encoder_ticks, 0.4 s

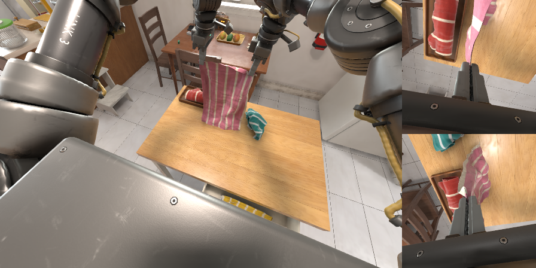R joints 115 -19 -136 36 -66 57 62, 656 21 1200, 6 9 -99, -100 0 -6, 2. L joints 120 10 -131 63 -75 36 -132, 656 236 1200, 7 9 -99, -100 0 -7, 2. Torso joints 838. Base. Camera 115 26 1520, 50 20 -84, 37 -93 0
3355,1827,505,2459,1300,2691,2751,2,3415,2161,561,2762,1200,2455,542,2,838,0,0,2048

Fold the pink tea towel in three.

3403,1803,380,2469,1425,2828,2848,1,3451,2117,483,2711,1201,2560,502,0,839,0,0,2048
